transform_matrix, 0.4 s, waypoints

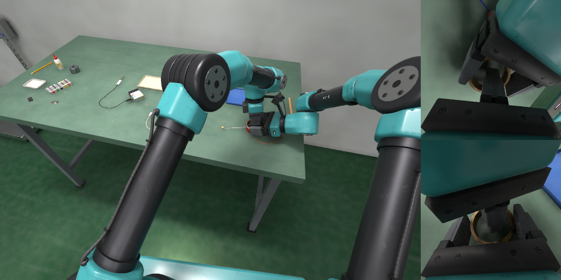R 665 -106 884, 29 87 -39, 95 -32 0, 74. L 668 -103 889, -19 -18 -96, -98 -4 20, 0. Camera 46 9 1497, 64 8 -77, 12 -99 0
right matrix: 0.121 0.949 0.292 0.665 0.368 -0.316 0.875 -0.106 0.922 0.001 -0.388 0.884; gripper: 0.074
left matrix: 0.077 -0.978 -0.194 0.668 -0.983 -0.042 -0.179 -0.103 0.167 0.204 -0.965 0.889; gripper: 0.000

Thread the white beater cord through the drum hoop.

right matrix: 0.121 0.949 0.292 0.665 0.368 -0.316 0.875 -0.106 0.922 0.001 -0.387 0.878; gripper: 0.068
left matrix: 0.148 -0.970 -0.191 0.667 -0.931 -0.071 -0.358 -0.102 0.334 0.231 -0.914 0.930
